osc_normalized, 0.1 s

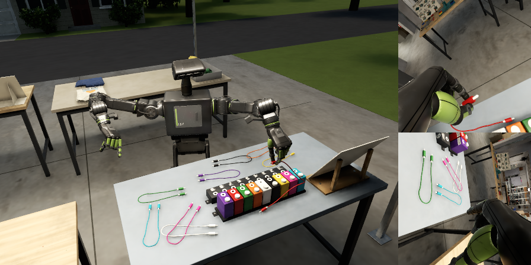R 449 -377 242, 42 -24 -87, 50 87 0, 72, tips 15 -12 123, 15 106 124, 6 43 74, -10 40 66, -21 39 60. L 660 352 292, 2 -3 -100, -91 -41 0, 0, tips 15 -37 124, 16 -58 125, 7 -45 63, -10 -42 56, -22 -42 51. Base. Camera 1542 29 935, -87 2 -49, 4 100 -4

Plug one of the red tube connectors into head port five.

[0.000, 0.000, 0.000, 0.000, 0.000, 0.000, -0.49, 0.000, 0.000, 0.000, 0.000, 0.000, 0.000, 0.000, 0.000, 0.000, 0.000, 0.000, 0.000, 0.000, 0.000, 0.000, -0.037, -0.001, 0.141, -0.033, -0.012, 0.012, 1.00, 0.000, 0.000, 0.000, 0.000, 0.000, 0.000, 0.000, 0.000, 0.000, 0.000, 0.000, 0.000, 0.000, 0.000, 0.000, 0.000, 0.000, 0.000]
